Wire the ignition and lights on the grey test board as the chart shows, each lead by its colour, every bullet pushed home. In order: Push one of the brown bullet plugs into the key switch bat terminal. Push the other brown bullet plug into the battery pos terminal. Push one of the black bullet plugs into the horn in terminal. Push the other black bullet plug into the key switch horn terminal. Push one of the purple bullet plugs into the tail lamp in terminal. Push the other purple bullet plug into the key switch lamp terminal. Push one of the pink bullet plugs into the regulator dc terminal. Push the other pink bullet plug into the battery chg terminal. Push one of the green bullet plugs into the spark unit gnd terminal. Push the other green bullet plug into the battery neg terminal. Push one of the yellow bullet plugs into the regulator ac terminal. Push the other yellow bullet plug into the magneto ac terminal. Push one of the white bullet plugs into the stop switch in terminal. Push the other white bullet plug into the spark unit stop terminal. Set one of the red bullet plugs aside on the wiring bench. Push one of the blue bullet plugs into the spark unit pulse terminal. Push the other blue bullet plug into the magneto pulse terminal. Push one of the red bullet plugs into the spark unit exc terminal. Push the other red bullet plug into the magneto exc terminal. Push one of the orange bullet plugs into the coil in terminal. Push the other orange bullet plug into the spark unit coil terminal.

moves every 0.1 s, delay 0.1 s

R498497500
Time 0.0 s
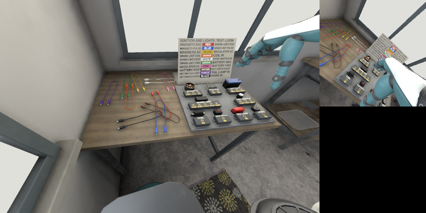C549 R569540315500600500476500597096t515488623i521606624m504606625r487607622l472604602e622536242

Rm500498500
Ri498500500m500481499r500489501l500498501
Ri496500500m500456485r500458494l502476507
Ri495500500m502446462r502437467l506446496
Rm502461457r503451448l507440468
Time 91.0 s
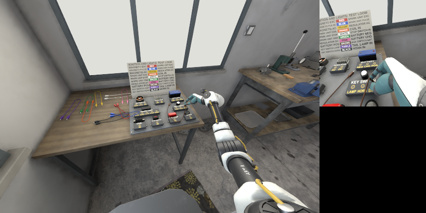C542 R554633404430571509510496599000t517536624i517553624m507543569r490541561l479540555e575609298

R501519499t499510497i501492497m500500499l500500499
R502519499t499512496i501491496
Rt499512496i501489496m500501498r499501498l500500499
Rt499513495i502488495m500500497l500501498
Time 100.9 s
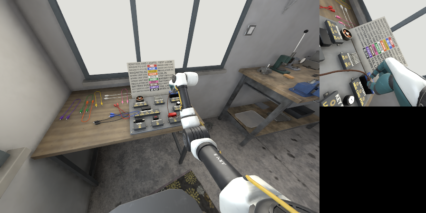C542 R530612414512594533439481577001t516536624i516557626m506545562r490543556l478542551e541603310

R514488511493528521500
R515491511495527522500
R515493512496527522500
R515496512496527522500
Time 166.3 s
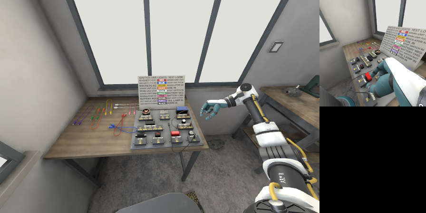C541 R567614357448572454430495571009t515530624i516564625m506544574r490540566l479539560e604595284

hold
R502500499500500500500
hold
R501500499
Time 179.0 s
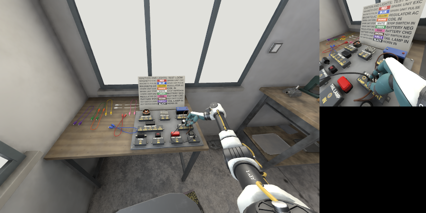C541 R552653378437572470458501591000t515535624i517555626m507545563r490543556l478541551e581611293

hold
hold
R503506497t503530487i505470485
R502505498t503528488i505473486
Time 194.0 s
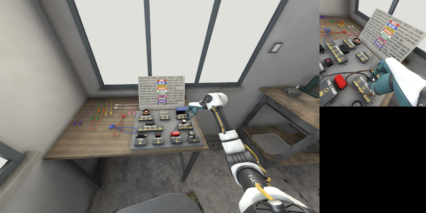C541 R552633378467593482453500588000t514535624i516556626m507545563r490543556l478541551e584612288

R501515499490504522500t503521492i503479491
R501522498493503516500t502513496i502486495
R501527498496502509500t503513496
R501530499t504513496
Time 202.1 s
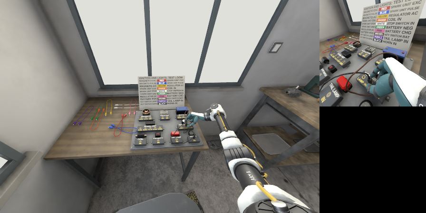C541 R552653378437572471458500591010t515528624i515563626m506544573r490541565l478539560e581611292

R499487499
R499490498t500501500
R500495498
hold
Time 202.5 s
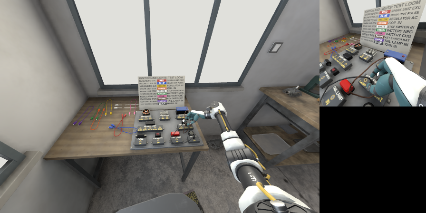C541 R551649377437572471458500591009t515530624i515563626m506544574r490540566l478539560e582611291

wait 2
R501502500t500505500i500494500
hold
R501503500t501505500i501495500
R502504500t501504499i501495499
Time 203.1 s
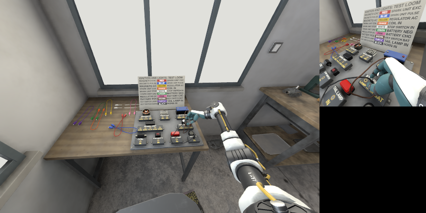C541 R551649378437572471458500591003t515533624i516559626m506544574r490540566l478539560e582611291

R502504500t501513496i502486495m500500497r500501498l501501498
R502504499t502520492i504479491r500500497l501500497
R502505498t501513496i502487495m500500497r500500497l501500497
R502507498m500500497r500500497l501500497
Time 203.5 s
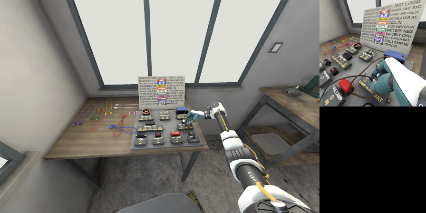C541 R552650378437572471458499591000t516538624i516554625m507544572r490540564l479539558e582611291

R502509497t500511496i502489495m500500497r500500497
R502511497t500510496i502490496m500500497r500500497l500500498
R502512496t500509497i502492497m500500497r500500497l500500498
R502513497t500511497i502490497m500500497l500500498
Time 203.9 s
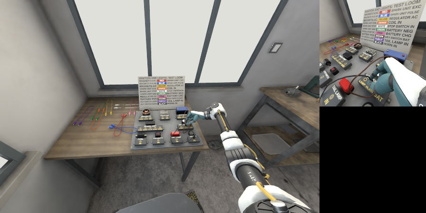C541 R552651378436572472458499591000t517537624i517553624m507544569r490540561l479539555e582611291

R502515496t500517494i502485494m500500497r500501498l500501498
R502514496i502484493m500500497r500501498
Rt499514495i501486494l500501499
Rt498511496i500488495m500501498r500501499l500501499
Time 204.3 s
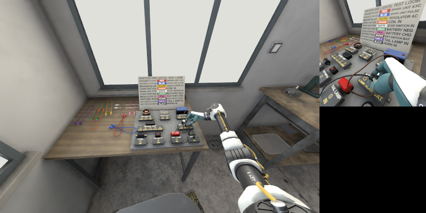C541 R552652378436572472458498591000t518538624i518554625m507544565r490541558l479540552e582611292

Rt498509497i500489496
Ri501490496r500501499l500501499
Rr499501499
R502501500500500500500t498508497r499501499
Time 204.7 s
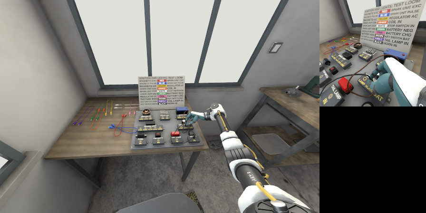C541 R552652378436572472458498591000t518538623i517555625m507545563r490542556l478541551e582611292

Ri501490497r500501499
hold
hold
hold
R501501499500500500500
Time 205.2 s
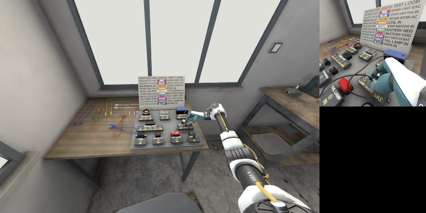C541 R552651378436572472458498591000t516537624i517554625m507545563r490543556l478542551e582611291

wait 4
Rt500506498i501494497m500500502r500500502l500499501
Rt499499500i499502499m500497504r500498506l500499503
Rt499493501i499508500m500499509l501497506
Rt499492501i499509501m500499505r500498507l501499505
Ri499508501m500500503
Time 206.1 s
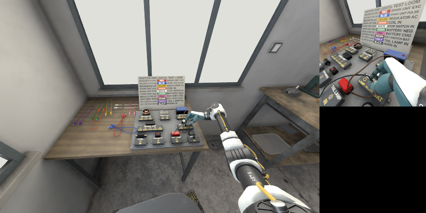C541 R552651378436572472458498591000t516535624i516557625m507543568r490541561l478540554e582611291

Ri500503500m500500502r500500504l500500502
Ri500501500l500500502
Rt500501500m499500502
R503506498499500500500m499500502l501500501
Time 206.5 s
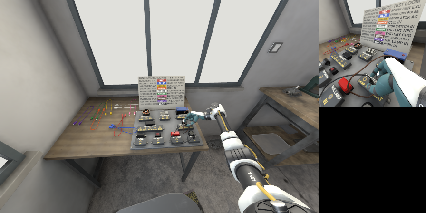C541 R552651378436572472458498591010t515529624i516564625m507543572r490540566l478539558e582611291

R504511496499500499500
R506508497499500499500l500500501
R507499500t500499500
R510488503
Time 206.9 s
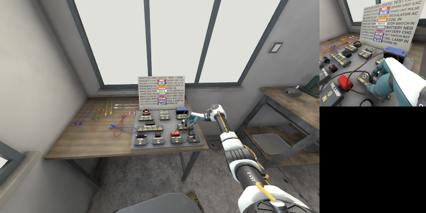C541 R553654377437572471458499591009t515530624i516565626m506543574r490540566l479539559e582612291

R512480504
R513471503
R513465501501499500500
R510465495503496499500
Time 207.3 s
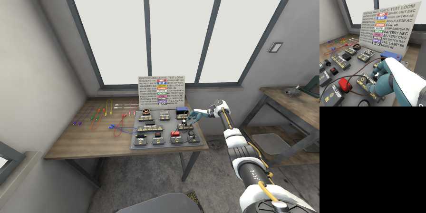C541 R557645378437572472458499591010t515529625i516565626m506543574r490540566l478539560e584609292

R508468488505494499500
R505474484506493500500
R503480482506493500500
R501490484505494500500
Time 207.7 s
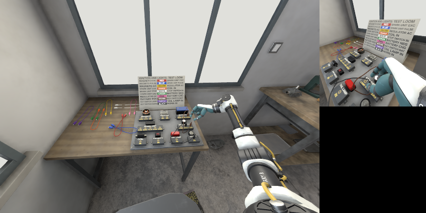C541 R559632374440575472451494587010t515529625i516565626m506543574r490540566l478539560e592605289

R500496486504495500500
R501500491503497500500
R502501495501498500500
hold
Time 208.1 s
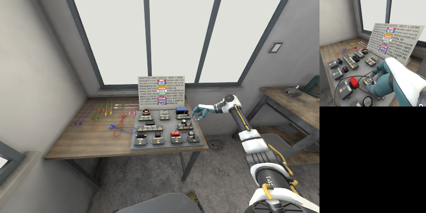C541 R559630370442577473446490584010t515529625i516565626m506543574r490540566l478539560e597605284

R501501499
hold
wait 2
B503502504
B508505511
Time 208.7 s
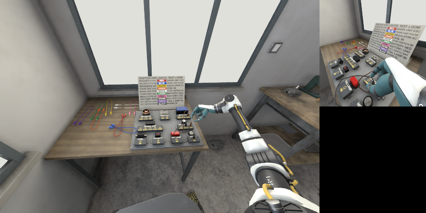C541 R559630370442577472446490584010t515529625i516565626m506543574r490540566l478539560e597605284

B514509521
B520512530
B526516539
B531520547
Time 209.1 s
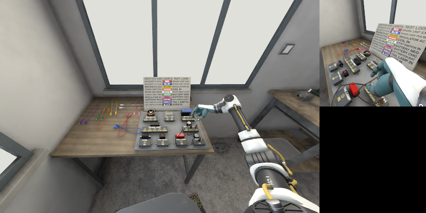C541 R558630370442577472446490584010t515529625i516565626m506543574r490540566l478539560e596605285

B535524554
R501501499 B539527560
B543529566
B545531570
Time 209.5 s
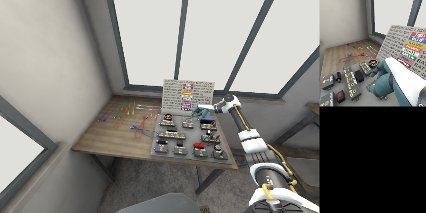C541 R559630370442577472446490584010t515529625i516565626m506543574r490540566l478539560e596605285

B547532573
B549534576
B549534576
B549534576
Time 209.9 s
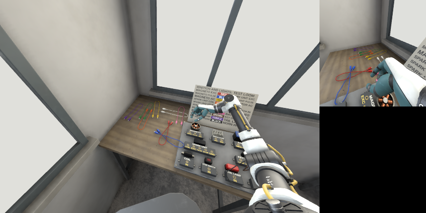C541 R558631369442576471446490584010t515529625i516565626m506543574r490540566l478539560e594604282

B548534575
B546533573
B544531569
B541528565
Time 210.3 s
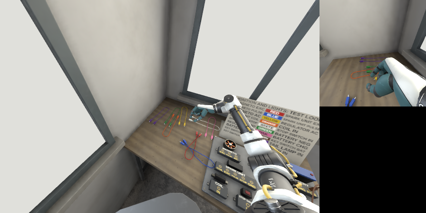C541 R555630366442577471446490583010t515529625i516565626m506543574r490540566l478539560e595604278

R503500500 B537525558
B534522551
B529518543
B524515536
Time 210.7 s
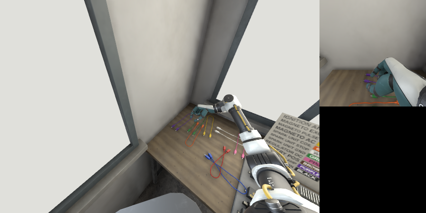C541 R556630369442577472446490583010t515529625i516565626m506543574r490540566l478539560e593604283

B518511528
B512507518
R500498498 B505503508
hold
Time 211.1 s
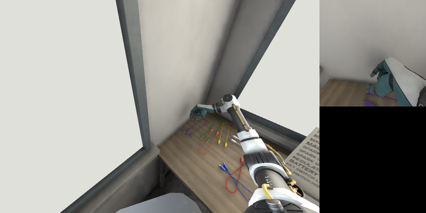C541 R556631370442577471446490583010t515529625i516565626m506543574r490540566l478539560e593605284

hold
hold
hold
hold
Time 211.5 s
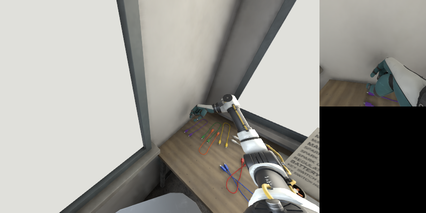C540 R555630370442577472446490583010t515529625i516565626m506543574r490540566l478539560e591605286

hold
hold
hold
R500499494501498499500
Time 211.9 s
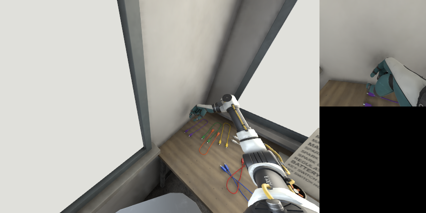C541 R555631370442577472446490584010t515529625i516565626m506543574r490540566l478539560e591605285

R501502490501496497500
R502508487500494494500
R503513486499493492500
R502517486498492491500
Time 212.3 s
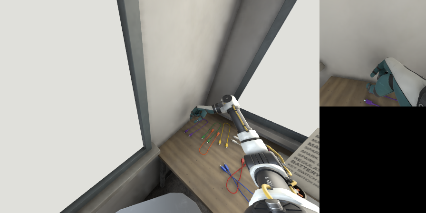C541 R556632368446579470442492581010t515529625i516565626m506543574r490540566l478539560e592605284

R502517488498492491500
R501515493498494492500
R500511498498496494500
R499505500498498496500
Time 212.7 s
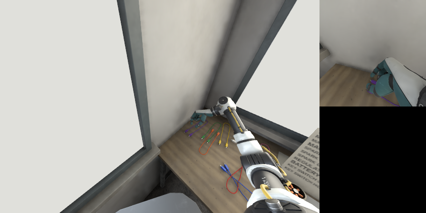C541 R557639363459583463434501575010t515529625i516565626m506543574r490540566l478539560e589607285

hold
hold
hold
hold
hold
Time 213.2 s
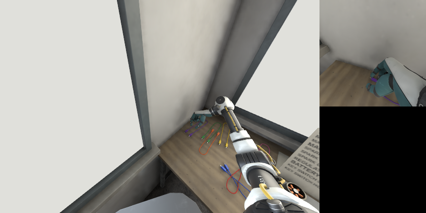C541 R558641363463584460433505574010t515529625i516565626m506543574r490540566l478539560e586608287

R498497499
R497496499
R497496499
hold
hold
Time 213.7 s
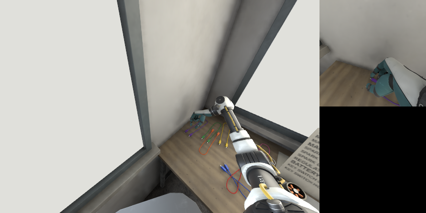C541 R557641363463584460433505574010t515529625i516565626m506543574r490540566l478539560e586608287

R500503498500502500500t500498500i500502500
R500510499500504500500
R501523499500506500500i499501500
R502532499500508500500
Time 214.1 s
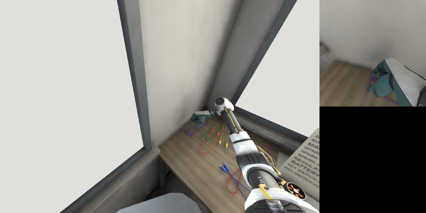C541 R557643364461584462435505576012t515528625i516566626m506543574r490540566l478539560e586609286

R503537498500509500500
R503535499501509500500
R501529499501506500500
R499522498500504500500
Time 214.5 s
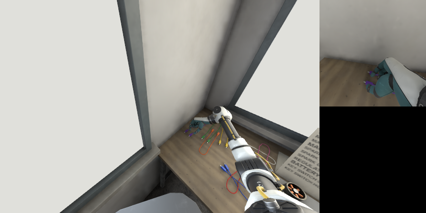C541 R558658364457584466444504583012t515527625i515566626m506543574r490540566l478539560e585613282

R498514498
R498510498
R498505499
R499502499
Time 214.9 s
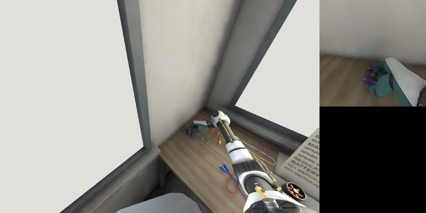C541 R558664364456583467446505584012t515527625i515566626m506543574r490540566l478539560e583615281

R499500499
Ri500501500
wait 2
Rt500506500i500496500
hold
Rt500505500i500495500
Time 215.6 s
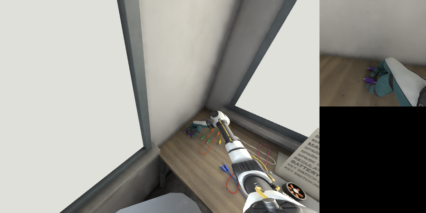C541 R558665364456584467446504584009t515530625i516564626m506543574r490540566l478539560e583616281

Rt500505500i500495500
Rt500505500i500495500
Rt500505500i501494500
Rt500502499i500496499
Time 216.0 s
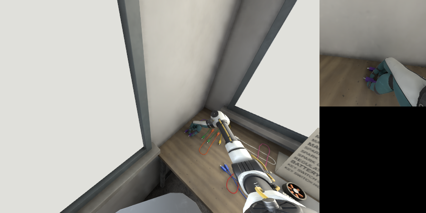C541 R558665364456584467446504584001t515535625i516560626m506543574r490540566l478539560e583616281

Rt500507497i501492497m500500499r500500498l501500499
Rt501513495i502487495m501500497r500500497l501500497
Rt501515495i502486495
R500499498m500500497r500500497l501500497
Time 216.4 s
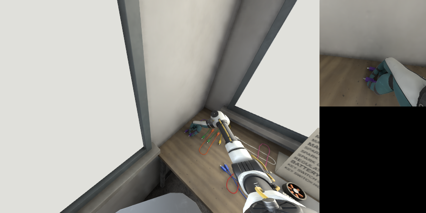C541 R558665364456584467446504584000t515536624i516558626m506543572r490540564l479539558e583616281

Rt502514495m500500497r500500497
Rm500500497r500500497l500500498
Rm500500497r500500497l500500498
hold
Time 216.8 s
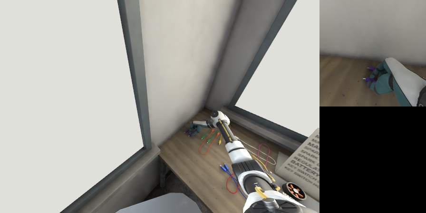C541 R558665364456584467446504584000t515537624i516558626m507544568r491540561l479539555e583616281

Rt502517494i503483493m500500497r500501497l500501498
Rt503524490i505475489m500500497
R500497498t503525489i505474488m500500497r499501498l500501498
R500494498t503526489m500501498r499501499
R499490499t503523491i504478490m500501498r499501499l500501499
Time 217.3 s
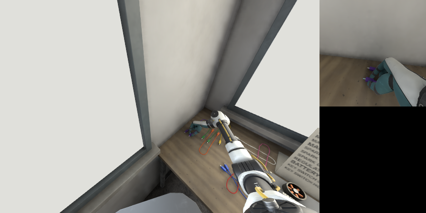C541 R558665364456584467446505584000t515537624i516558625m507544564r490541557l479541552e583615281

R498485500t502515495i503485494r500501499l500501499
R498480499501500500500t501511496i501488496r500501499
R499475499t502512496r500501499
R500470499
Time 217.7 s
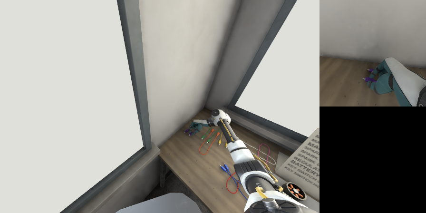C541 R558660364456584467446504584000t515537624i517558626m507545563r490542556l478542551e585615280

R500465500500501501500t502512496
R499459500501501501500
R499454500501501501500
R499448500502501501500
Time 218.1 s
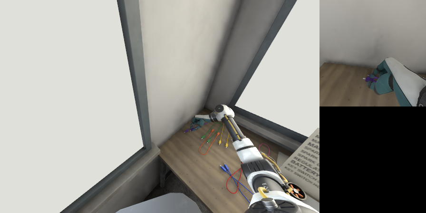C541 R558648364455584468447503585000t515537624i516559626m507545563r490543556l478542551e590611279

R499443500502502502500
R499439501502502502500
R499434501502503502500
R499431502503503503500
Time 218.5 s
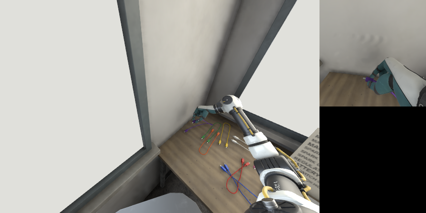C541 R558627365453584472449500586000t515537624i516559626m507545563r490543556l478542551e598602279

R499429502504503503500
R499428502504503503500t502513496i503486495r500501500
R499428502504504503500t501512496i502487495
R499429503504504503500
